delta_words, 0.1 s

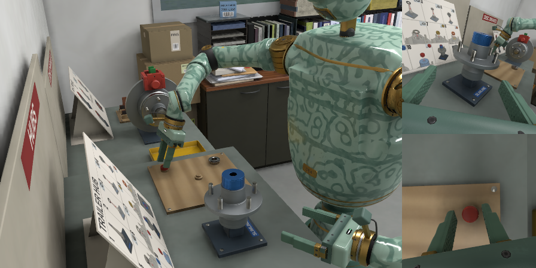R -146 628 1150, -30 94 -16, -49 0 87, 39. L 189 539 686, -80 4 60, 61 0 80, 95. Base. Camera 664, -1 42 91, 100 4 0

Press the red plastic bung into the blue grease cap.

R right 1 down 10 L right 0 B500500500
